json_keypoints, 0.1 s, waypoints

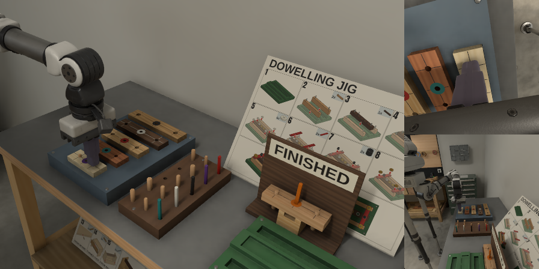R 523 -107 41, 0 1 -100, -99 11 0, 0. Base. Camera 45 -669 571, 73 43 -54, 53 -84 5
{"arm": {"points": [523.0, -108.3, 160.7, 533.2, -108.3, 40.7, 513.3, -106.1, 40.7]}, "base": [0.0, 0.0, 0.000]}

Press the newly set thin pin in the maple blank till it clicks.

{"arm": {"points": [522.3, -129.5, 165.4, 541.2, -131.1, 45.1, 500.4, -126.6, 45.6]}, "base": [0.1, 0.1, 0.000]}
